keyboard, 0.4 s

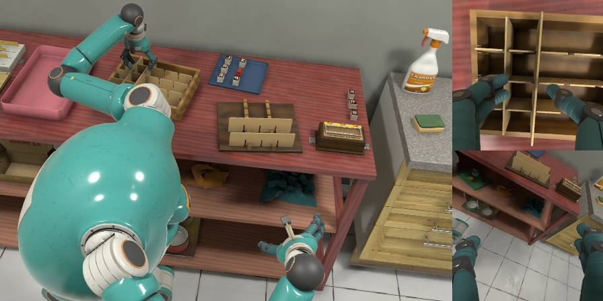R 222 971 679, 6 60 80, 89 -40 24, 126, tips 0 -75 146, 12 74 147, -12 74 147. L -230 1066 1437, 3 98 21, 96 3 -27, 52, tips 0 35 146, 12 -34 147, -12 -34 147. Base. Camera 1998, 5 72 70, 100 -7 0

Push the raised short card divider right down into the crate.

L> a12 r1 w3 l1
